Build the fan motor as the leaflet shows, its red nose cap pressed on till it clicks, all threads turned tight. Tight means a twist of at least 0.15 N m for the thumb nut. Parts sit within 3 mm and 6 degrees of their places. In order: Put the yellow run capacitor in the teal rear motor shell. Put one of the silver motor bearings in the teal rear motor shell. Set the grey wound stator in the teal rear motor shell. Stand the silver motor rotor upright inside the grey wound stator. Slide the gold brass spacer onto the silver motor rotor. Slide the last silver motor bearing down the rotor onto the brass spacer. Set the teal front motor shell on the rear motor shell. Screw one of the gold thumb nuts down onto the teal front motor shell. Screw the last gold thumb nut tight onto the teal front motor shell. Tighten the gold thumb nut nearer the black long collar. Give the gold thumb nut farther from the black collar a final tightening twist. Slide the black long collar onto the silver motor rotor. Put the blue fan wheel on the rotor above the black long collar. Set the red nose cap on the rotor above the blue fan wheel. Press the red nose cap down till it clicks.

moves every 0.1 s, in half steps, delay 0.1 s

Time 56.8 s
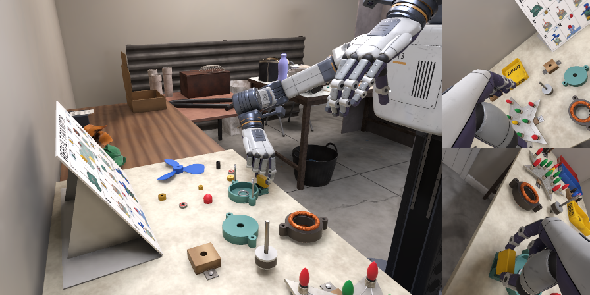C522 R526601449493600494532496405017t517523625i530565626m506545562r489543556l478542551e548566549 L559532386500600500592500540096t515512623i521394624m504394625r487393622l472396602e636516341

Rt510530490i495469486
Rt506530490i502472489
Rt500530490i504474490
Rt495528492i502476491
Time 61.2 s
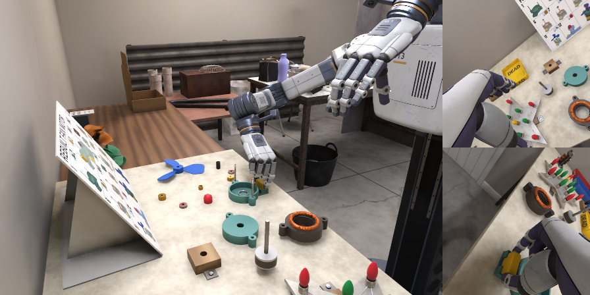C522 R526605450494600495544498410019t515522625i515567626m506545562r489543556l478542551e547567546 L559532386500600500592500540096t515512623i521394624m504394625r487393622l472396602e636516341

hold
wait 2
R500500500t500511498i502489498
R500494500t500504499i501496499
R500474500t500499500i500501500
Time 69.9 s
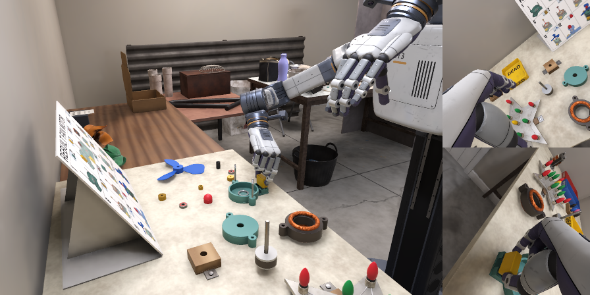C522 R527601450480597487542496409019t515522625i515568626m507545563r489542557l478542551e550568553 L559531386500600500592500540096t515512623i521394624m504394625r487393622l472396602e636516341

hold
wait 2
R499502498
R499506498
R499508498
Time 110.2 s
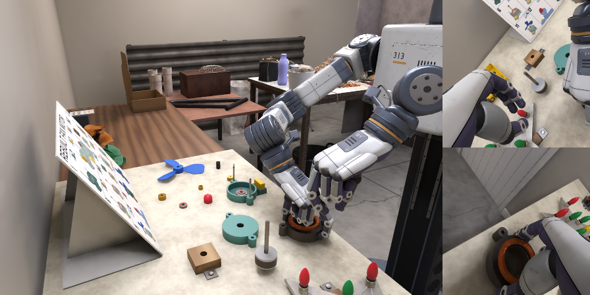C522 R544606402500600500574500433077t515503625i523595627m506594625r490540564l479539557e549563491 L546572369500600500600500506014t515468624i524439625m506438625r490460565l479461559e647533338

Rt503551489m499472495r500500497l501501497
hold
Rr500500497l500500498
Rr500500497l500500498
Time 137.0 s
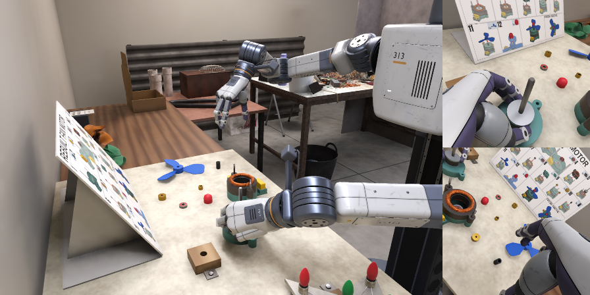C522 R508572491500600500428500431082t515489623i520602625m507570617r490540566l478539560e559548580 L509602401495571570600499508036t515479624i524428625m506428625r490457556l478459551e617566362

Rt500499500i498504499m499474459
Ri498505498
Ri498502499m501498493
Rm500499496
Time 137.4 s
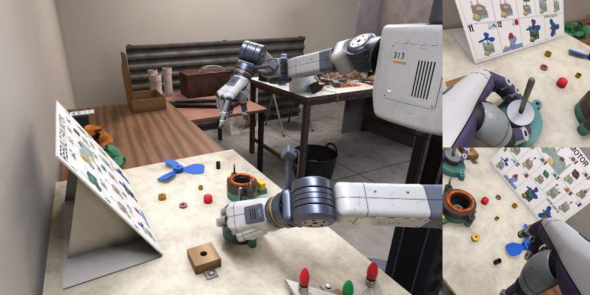C522 R508572491500600500428500431071t515488623i517604625m506544577r490540566l478539560e559548580 L509602401495571570600499508036t515479624i524428625m506428625r490457556l478459551e617566362

R500496497t500505501i499495501
R501482486t500516501i500488501m500500498
R501470467i500489500
R500478439t500512500i500493499
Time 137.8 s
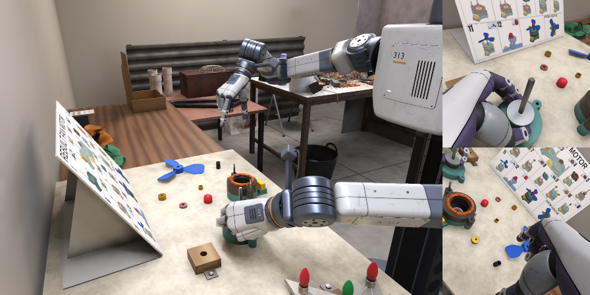C522 R508570489500600500428500431054t515499625i516593627m506543574r490540566l478539560e558548579 L509602401495571570600499508036t515479624i524428625m506428625r490457556l478459551e617566362

R501494412t500512500i500492499
R500502399t500514500i500488500
R500504399t500512500i500488500
R501504404t500510500i500488500
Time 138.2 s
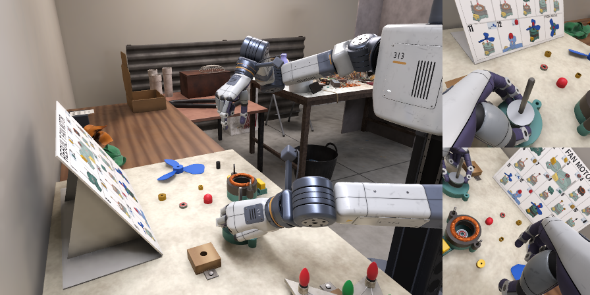C522 R508568471500600500428500431033t515515624i516581625m506543574r490540566l478539560e548553563 L509602401495571570600498508036t515479624i524428625m506428625r490457556l478459551e617566362

R503504405t500509500i500488500 Lt503466488m499517494
R501504406t500508500i500488500
R501506412t500508500i500495500
R501506415t500503500i500496500
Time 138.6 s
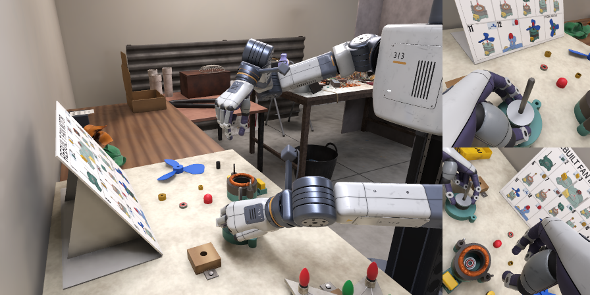C522 R508569451500600500428500431015t515525625i516567626m506543574r490540566l478539560e541555544 L509602401495571570600499508036t515479624i524428625m506428625r490457556l478459551e617566363

R502504416i500499500
R502504419t500503499i500494499m500500499l501500499
R500504421t500500499i500499500m500500501l501500500
R501504425t500504499i500495499m500500499l500500499e496486434
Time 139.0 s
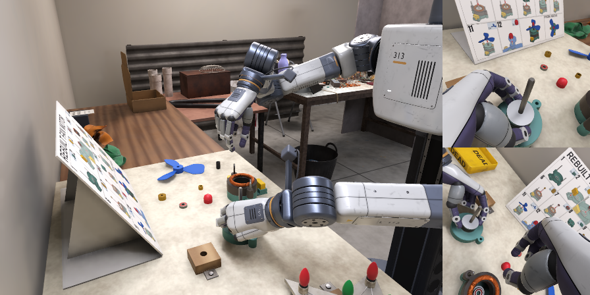C522 R508570433500600500428500431009t515529624i516563625m506543574r490540566l479539559e539555527 L509602401495571570600499508036t515479624i523428625m506428625r490457556l478459551e617566362

R501502428t500498500i500501500m500500501l500499500
R499502432t500503500i500497499m500500499l500500499
R501504433t499500501i499502501m500500501l500500501
R502504438t500500501
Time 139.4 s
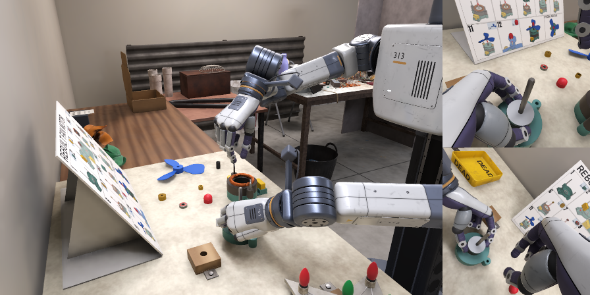C522 R508571417500600500428500431007t515530624i516561625m506543574r490540566l479539559e539552513 L509602401495571570600499508036t515479624i523428625m506428625r490457556l478459551e617566362

R501504443
R499508453i500501500
R500512463
R500516476
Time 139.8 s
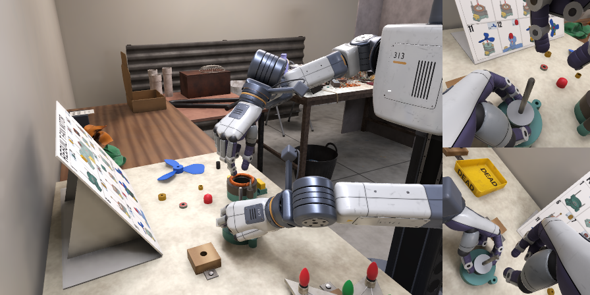C522 R508572406500600500428500431009t515529625i515564626m506543574r490540566l479539560e540551501 L509602401495571570600499508036t515479624i523428625m506428625r490457556l478459551e617566362

R501518486
R499520493
R500518494
R500514494
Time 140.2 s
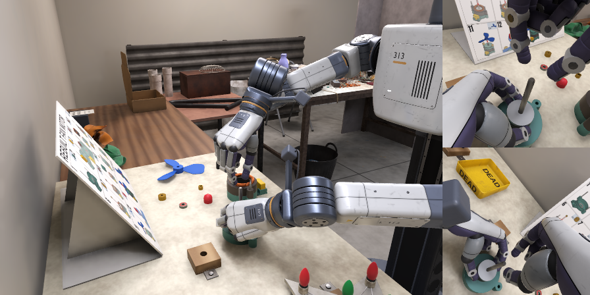C522 R508576403500600500428500431009t515529625i515564626m506543575r490540566l479539560e542552498 L509602401495571570600499508036t515479624i523428625m506428625r490457556l478459551e617566362

R502508496
R502504499
R500502500
hold
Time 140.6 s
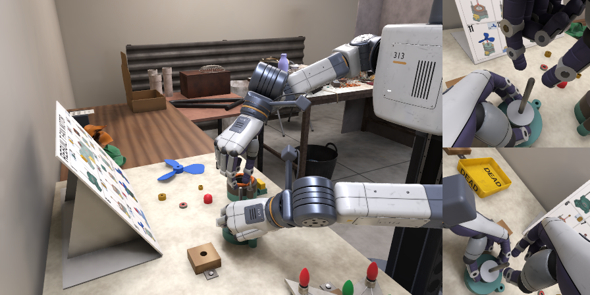C522 R508578402500600500428500431009t515529625i515564626m506543575r490540566l479539560e542553498 L509602401495571570600499508036t515479624i523428625m506428625r490457556l478459551e617566362

hold
R500508500
R503516500
R503522500
R500520500 Lt502466488
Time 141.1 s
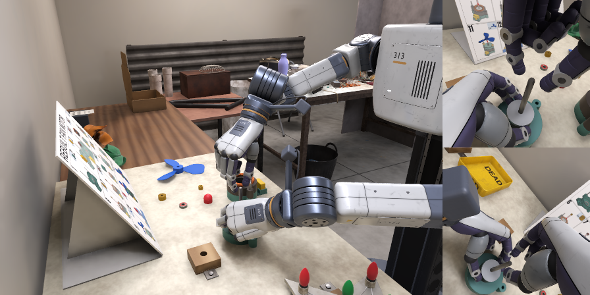C522 R508580402500600500428500431009t515529625i515564626m506543575r490540566l479539560e543554498 L509602401495571570600499508036t515479624i523428625m506428625r490457556l478459551e617566362

R500514500
R500508500
hold
hold
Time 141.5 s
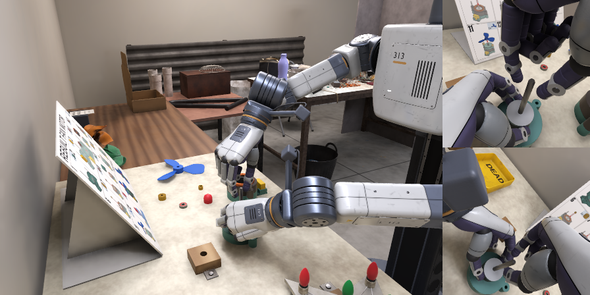C522 R508583402500600500428500431009t515529625i515564626m506543575r490540566l479539560e543555498 L509602401495571570600499508036t514479624i523428625m506428625r490457556l478459551e617566362

Rt500506500i501494500
hold
Rt500506500i501493500
Rt500506500i500493500
Rt500506500i501493500
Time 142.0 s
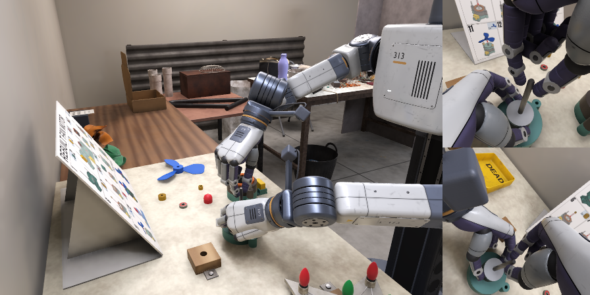C522 R508583402500600500428500431001t515535625i516558626m506543575r490540566l479539560e543555498 L509602401495571570600499508036t514479624i523428625m506428625r490457556l478459551e617566362

Rt500503499i500496499
Rt500507497i501493497m500500498r500501498l500500498
Ri501493497m500500497r500500497l501500497
Rt501510497i502491497m500500497
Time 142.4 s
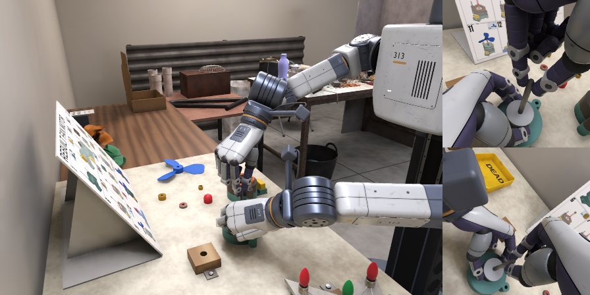C522 R508583402500600500428500431000t515536625i516555626m506543574r490540565l478539560e543555498 L509602401495571570600499508036t514479624i523428625m506428625r490457556l478459551e617566362

Rm500500497r500500497l501500497 Lt505466488
Rm500500497r500500497
hold
Rm500500497r499501498l500501498
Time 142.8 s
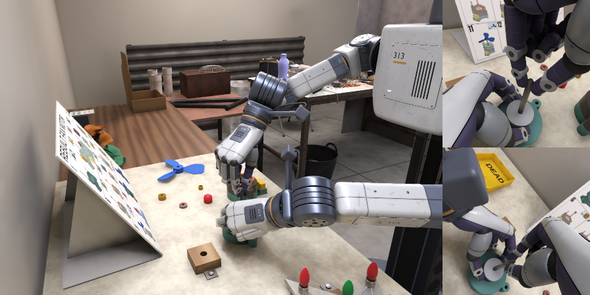C522 R508583402500600500428500431000t515537625i517555626m506544570r491540561l479539556e543555498 L509602401495571570600499508036t514479624i523428625m506428625r490457556l478459551e617566362

Rt500506498i500493498r500501499
Rt500502499i500498499m500500501l501500500
Rt500499500i500501500r500499501l500499501
Rt500497500i500503500
Rt500495500i500505500
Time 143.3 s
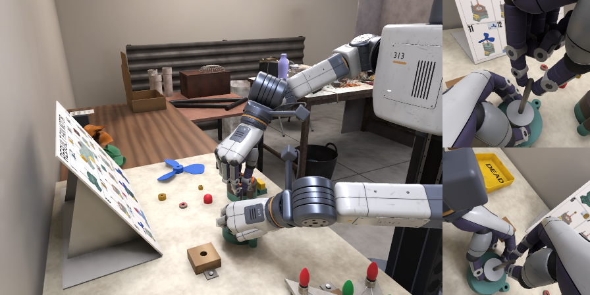C522 R508583402500600500428500431000t515536625i516556626m506544569r491540560l479540555e543555498 L509602401495571570600499508036t515479624i523428625m506428625r490457556l478459551e617566362

Ri499505500m500500502r500500502l500500502
Rt500499500i499503500
Rm500500502r500500502l501499502
Ri500500499m500500502r500500502l500500502
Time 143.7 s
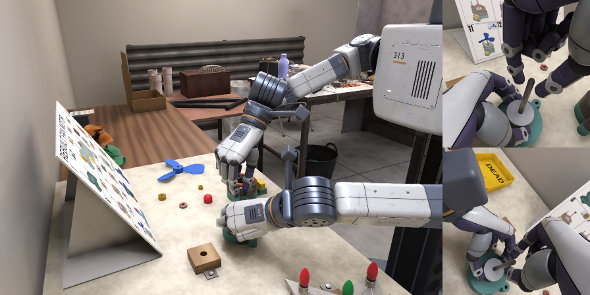C522 R508583402500600500428500431005t515532625i516561626m506544571r490540562l478539557e543555498 L509602401495571570600499508036t515479624i523428625m506428625r490457556l478459551e617566362

Rm500500502r500500502l500500502
Rm500500502r500500502
hold
Rr500501501l500500501
Rr500501501
hold
R502500499t500506500i500496501
hold
